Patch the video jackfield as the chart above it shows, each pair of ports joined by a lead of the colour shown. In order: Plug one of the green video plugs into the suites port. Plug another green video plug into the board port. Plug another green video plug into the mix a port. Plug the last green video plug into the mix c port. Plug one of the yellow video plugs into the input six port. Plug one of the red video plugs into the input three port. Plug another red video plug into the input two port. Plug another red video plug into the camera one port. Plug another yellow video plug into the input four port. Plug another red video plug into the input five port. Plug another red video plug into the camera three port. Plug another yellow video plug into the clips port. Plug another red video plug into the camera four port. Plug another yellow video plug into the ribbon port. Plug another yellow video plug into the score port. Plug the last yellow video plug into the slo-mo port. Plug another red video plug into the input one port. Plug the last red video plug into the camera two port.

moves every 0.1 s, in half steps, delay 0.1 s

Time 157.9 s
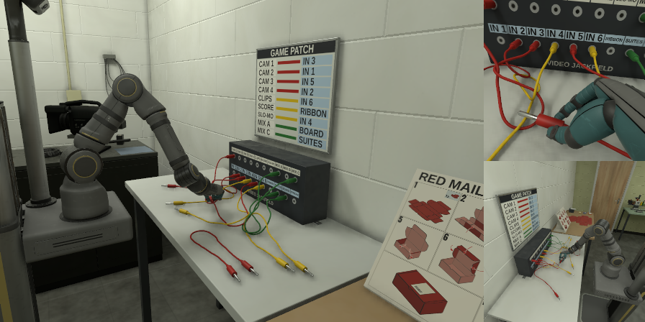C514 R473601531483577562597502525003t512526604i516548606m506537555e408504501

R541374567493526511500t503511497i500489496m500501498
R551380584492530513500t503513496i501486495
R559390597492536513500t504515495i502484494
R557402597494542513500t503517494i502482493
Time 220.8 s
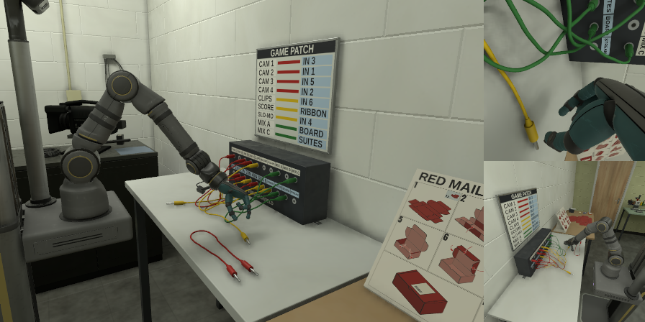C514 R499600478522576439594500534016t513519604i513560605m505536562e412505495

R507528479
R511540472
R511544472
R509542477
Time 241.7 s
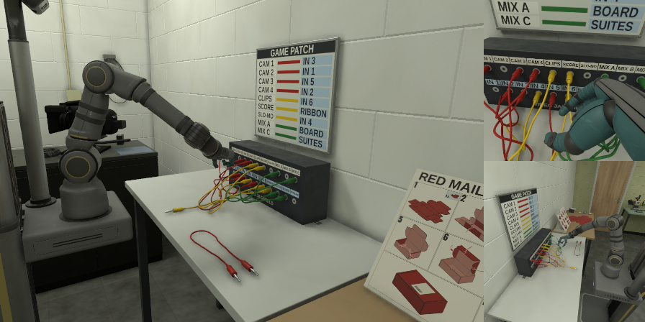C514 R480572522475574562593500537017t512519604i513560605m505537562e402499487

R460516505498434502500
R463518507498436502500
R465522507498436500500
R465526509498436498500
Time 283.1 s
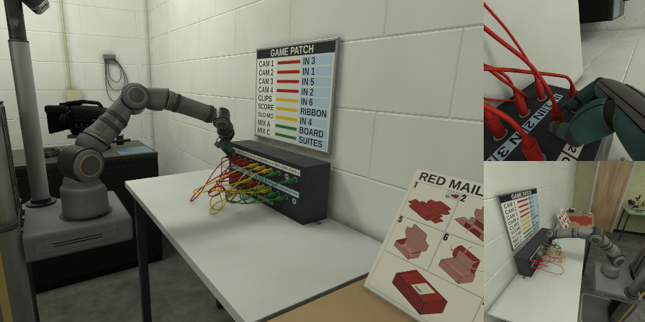C514 R492577578560578518449520584004t516532602i514558606m505538552e410515519

Rt500497500i500506500m500500502
Rt499490501i500503500m500499505
Rt497488502i499500500
R491484495t497484501i499502499m500500505
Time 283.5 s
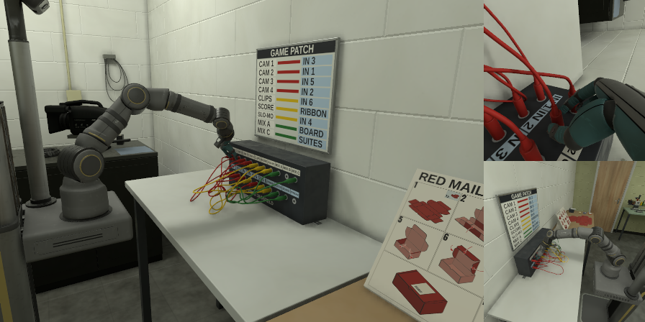C514 R492577579559578518449520584012t515525603i514563606m505537556e410515519

R480458486t498489501i499504499m500500505
R460430475t500494501i500503500m500500505
R443412463
R429406453
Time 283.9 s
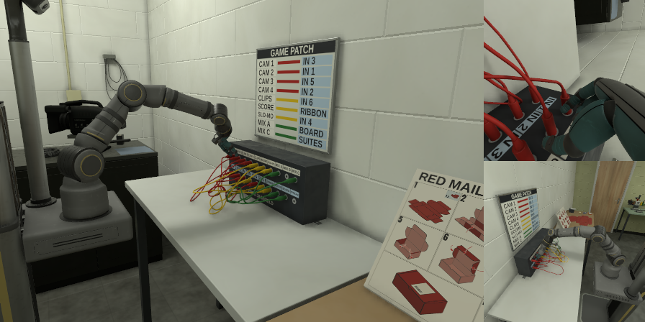C514 R487570577560578518449520584026t513513605i513566605m505537562e404508515

R418404446
R416410444
R421418448
R430432455
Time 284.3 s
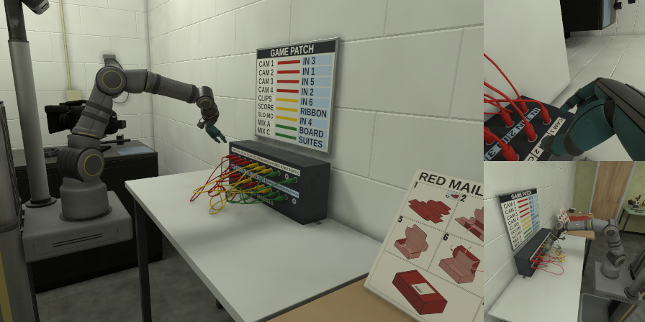C514 R474554568560578518449520584026t513513605i513566606m505537562e392498501

R440444461
R456458471
R476476483
hold
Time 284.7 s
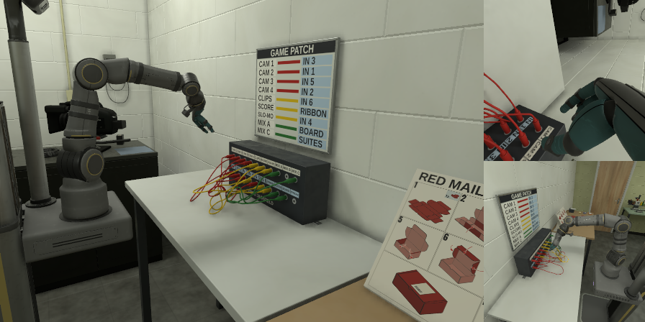C514 R464545562560578518449520584026t513513605i513566606m505537562e386495490

hold
hold
hold
hold
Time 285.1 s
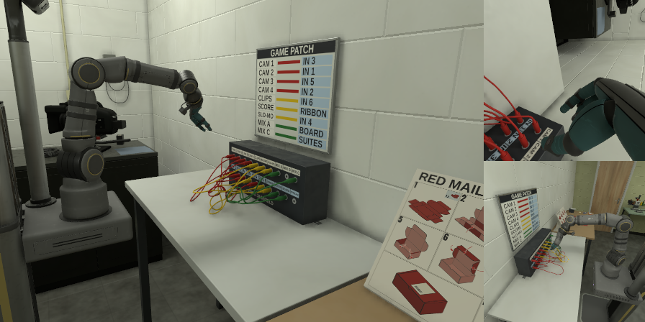C514 R464545562560578518449520584026t513513605i513566606m505537562e386495490

hold
hold
hold
hold
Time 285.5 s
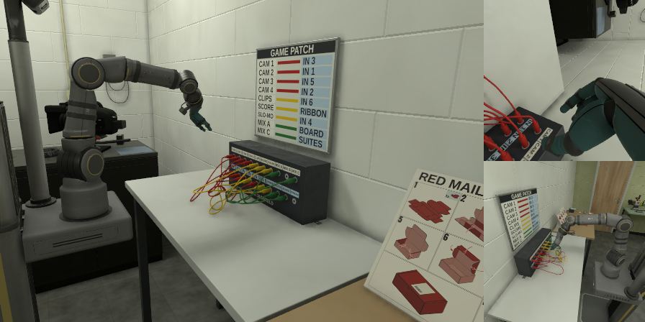C514 R464545562560578518449520584026t513513605i513566606m505537562e386495490

hold
hold
hold
hold
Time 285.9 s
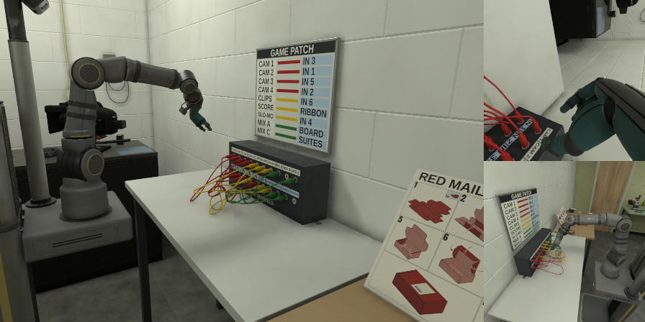C514 R464545562560578518449520584026t513513605i513566606m505537562e386495490

done
